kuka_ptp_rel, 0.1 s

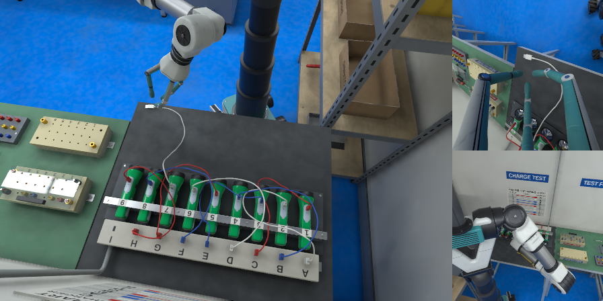R joints -44 28 -6 141 -8 -112 -22, 107 -434 893, -16 -48 -86, 70 56 -44, 25, tips 0 -19 200, 16 10 200, -16 10 199. Torso joints 517. Base. Camera 668 -429 1594, -39 16 -91, 40 92 0

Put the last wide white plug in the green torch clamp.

PTP_REL {A1 -1.12, A2 1.05, A3 -1.11, A4 -0.98, A5 -0.95, A6 0.25, A7 -0.76}
GRIP(24.7)
